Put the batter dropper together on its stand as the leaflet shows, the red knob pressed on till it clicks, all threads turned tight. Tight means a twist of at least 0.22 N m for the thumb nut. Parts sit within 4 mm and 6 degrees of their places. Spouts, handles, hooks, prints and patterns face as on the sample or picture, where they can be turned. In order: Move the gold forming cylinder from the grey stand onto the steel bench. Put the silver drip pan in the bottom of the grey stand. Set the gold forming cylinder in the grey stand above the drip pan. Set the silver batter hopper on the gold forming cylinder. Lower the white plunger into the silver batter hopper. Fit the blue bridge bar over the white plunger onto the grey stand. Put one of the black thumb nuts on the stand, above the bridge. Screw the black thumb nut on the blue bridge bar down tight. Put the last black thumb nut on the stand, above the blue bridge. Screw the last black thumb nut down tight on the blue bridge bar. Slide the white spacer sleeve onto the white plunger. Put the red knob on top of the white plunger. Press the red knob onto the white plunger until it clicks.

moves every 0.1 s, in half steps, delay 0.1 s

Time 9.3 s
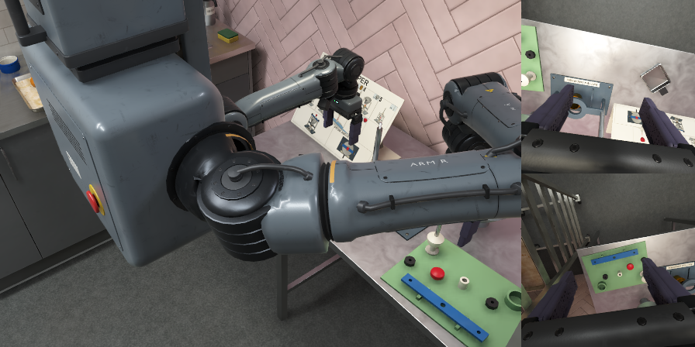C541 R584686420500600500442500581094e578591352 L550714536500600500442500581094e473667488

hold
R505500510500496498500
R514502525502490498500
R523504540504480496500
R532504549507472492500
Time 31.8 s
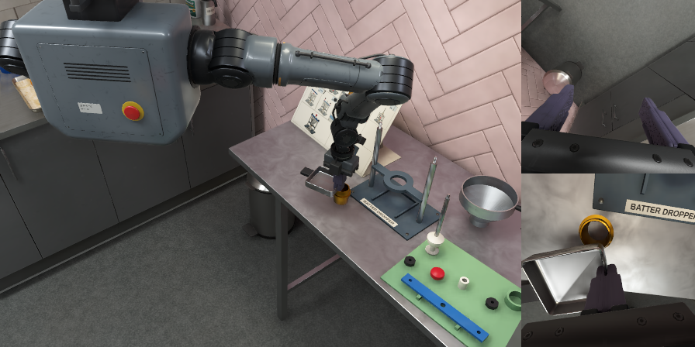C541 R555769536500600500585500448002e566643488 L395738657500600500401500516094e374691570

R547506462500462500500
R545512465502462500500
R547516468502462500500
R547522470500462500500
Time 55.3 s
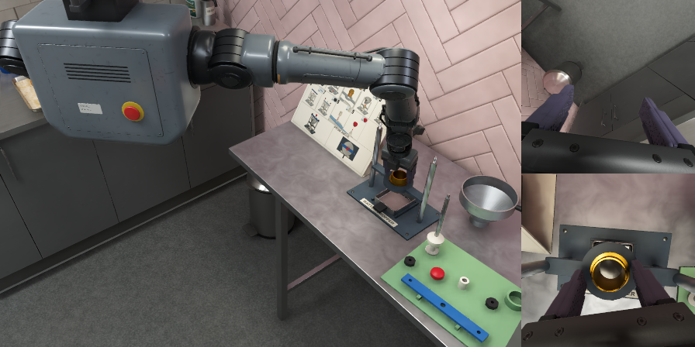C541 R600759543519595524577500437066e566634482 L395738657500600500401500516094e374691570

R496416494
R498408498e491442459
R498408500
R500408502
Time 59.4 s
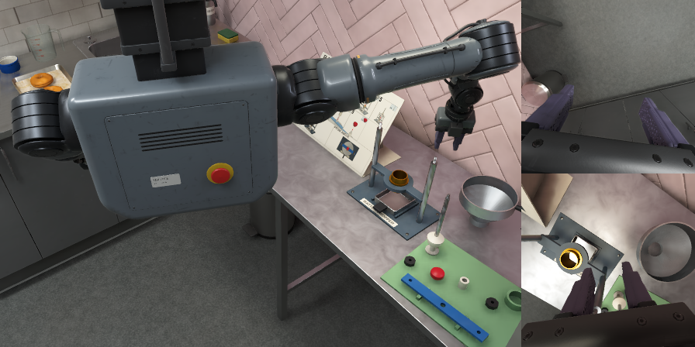C541 R630732533502599516599500485029e603618467 L383738586500600500401500483094e392692496

R555578458484480501500
R551580458484480501500
R547580462486478499500
R535570469488482499500
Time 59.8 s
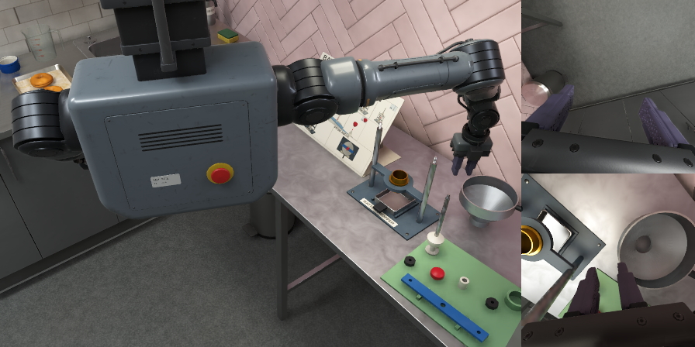C541 R641750524499600504600501502029e602633476 L383738586500600500401500483094e392692496

R522554478490488499500
R511528491
R504508498
R504500500500500498500
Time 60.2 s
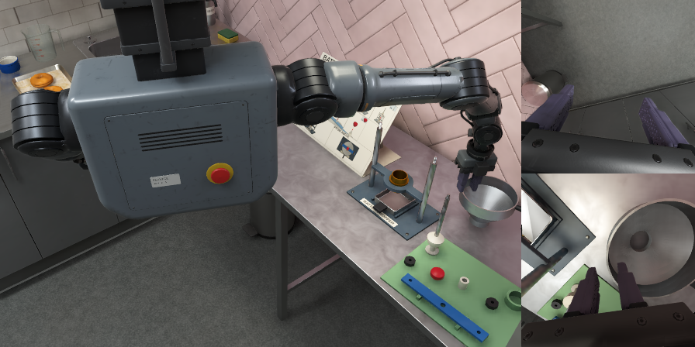C541 R644757521499600500600501507029e601641479 L383738586500600500401500483094e392692496

hold
R498502500
R500512500
R500526500
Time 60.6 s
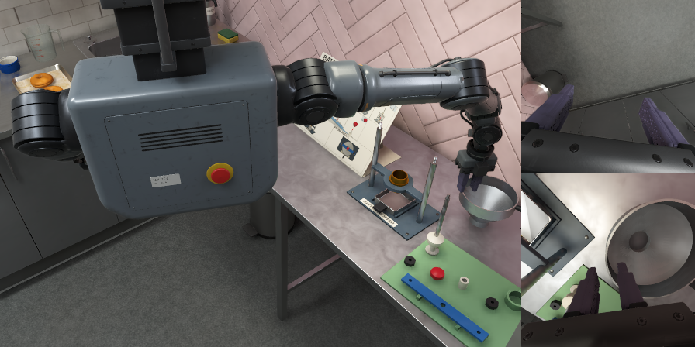C541 R644758521500600500600500507029e601642479 L383738586500600500401500483094e392692496

R498542500
R500550500
R500546500
R500538502
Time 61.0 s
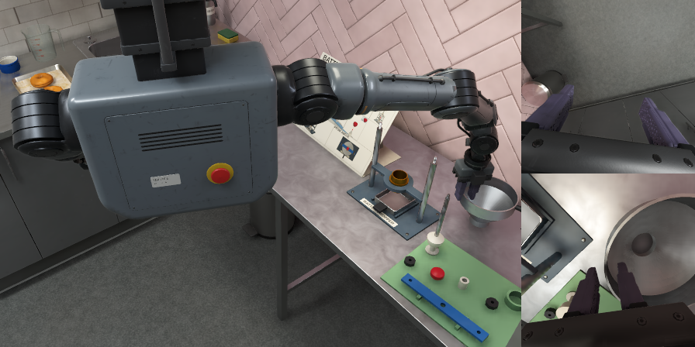C541 R644768521500600500600500507029e598652483 L383738586500600500401500483094e392692496

R500528502
R500518500
R502508500
hold
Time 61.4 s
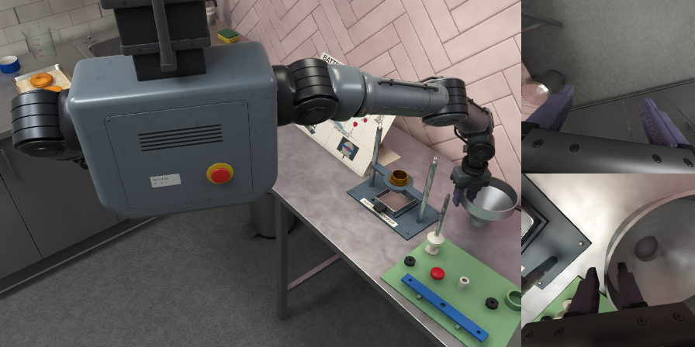C541 R644772521500600500600500507029e596656485 L383738586500600500401500483094e392692496

R500500500
R500500500500500500472
hold
hold
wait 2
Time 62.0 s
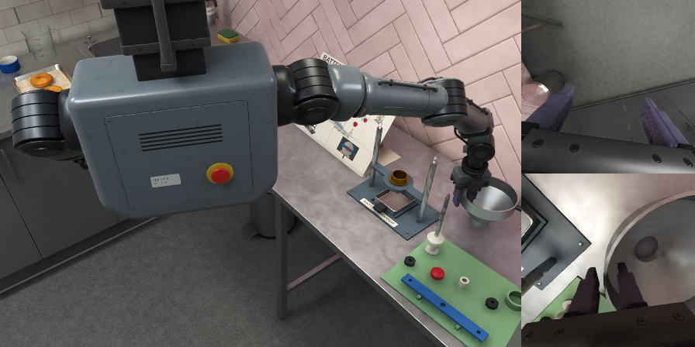C541 R644772522500600500600500507028e595656485 L383738586500600500401500483094e392692496

hold
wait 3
R500500500500500500500
hold
hold
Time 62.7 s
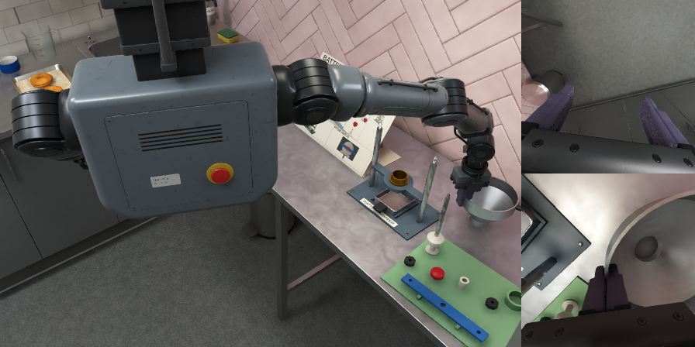C541 R644772522500600500600500507006e596656485 L383738586500600500401500483094e392692496

R500484500
R500466500500502500500
R504440502500514498500
R502418504500528498500
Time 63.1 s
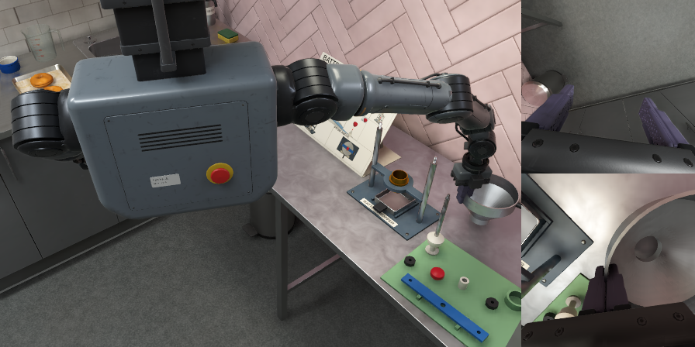C541 R644766522499600500600501502006e599649482 L383738586500600500401500483094e392692496

R497402510500534498500
R493398515500536498500
R488398523500536498500
R486400527498538498500
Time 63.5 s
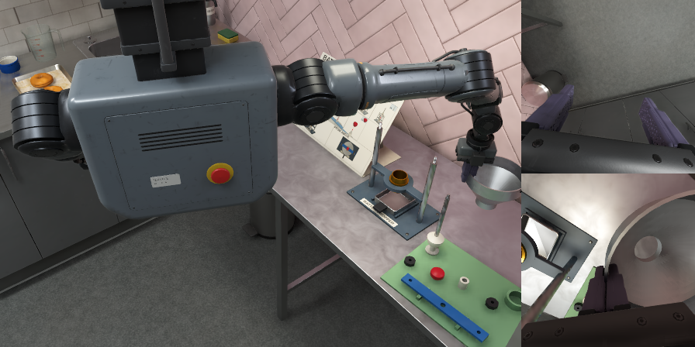C541 R642744525500600500597500475006e602632476 L383738586500600500401500483094e392692496

R484402531500538500500
R481404535500536500500
R479406540500536498500
R476414544500536498500
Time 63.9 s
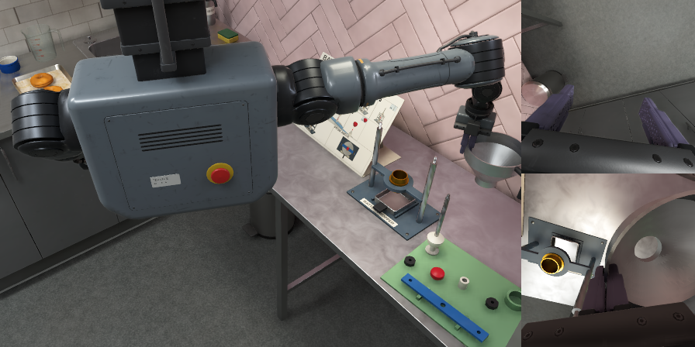C541 R638723532500600500586500449006e603624474 L383738586500600500401500483094e392692496

R481440533500524500500
R491470517498512500500
R493482509498508500500
R495482512500508498500
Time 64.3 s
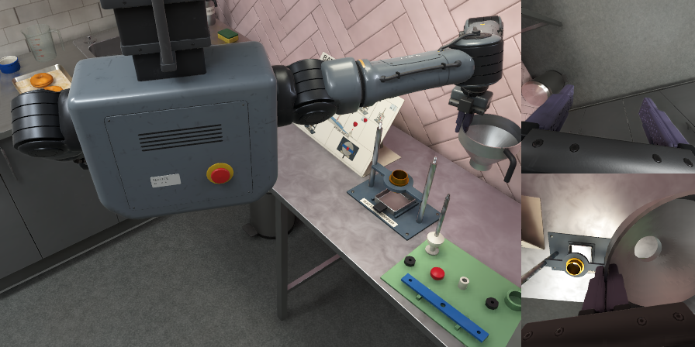C541 R635715537500600500578500437006e602625475 L383738586500600500401500483094e392692496

R495482512498508498500
R493482509498508498500
R493482511498506498500
R497480510498506498500
